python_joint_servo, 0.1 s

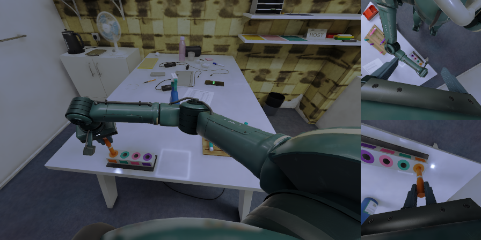R joints 72 3 -76 71 50 -89 70, 562 31 132, 34 -4 -94, 11 99 0, 18. L joints 156 0 -99 58 -26 115 -112, 287 -31 613, 0 0 -100, 0 100 0, 110. Torso joints 379. Base. Head -30 41. Camera 103 -42 556, 66 -37 -65, -49 -87 0
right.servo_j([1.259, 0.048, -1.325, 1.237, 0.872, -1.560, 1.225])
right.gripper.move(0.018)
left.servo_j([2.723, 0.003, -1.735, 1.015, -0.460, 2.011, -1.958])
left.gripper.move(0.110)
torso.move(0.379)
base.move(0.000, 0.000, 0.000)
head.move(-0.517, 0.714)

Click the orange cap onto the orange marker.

right.servo_j([1.227, 0.043, -1.340, 1.215, 0.848, -1.525, 1.222])
right.gripper.move(0.000)
left.servo_j([2.720, 0.003, -1.736, 1.012, -0.462, 2.012, -1.961])
